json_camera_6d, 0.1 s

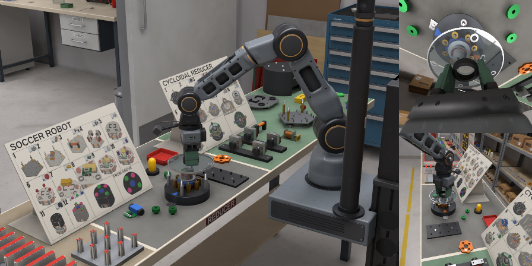R -27 77 1899, 2 93 37, -14 -37 92, 48. Base. Camera 899, -2 -93 -37
{"arm": {"position": [-0.027, 0.077, 1.899], "rotation": [-0.990, 0.071, -0.121, -0.139, -0.368, 0.919], "gripper": 0.048}, "base": [0.000, 0.000, 0.000]}

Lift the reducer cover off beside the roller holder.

{"arm": {"position": [0.011, 0.062, 1.938], "rotation": [-0.995, 0.055, -0.081, -0.096, -0.371, 0.924], "gripper": 0.042}, "base": [0.000, 0.000, 0.000]}
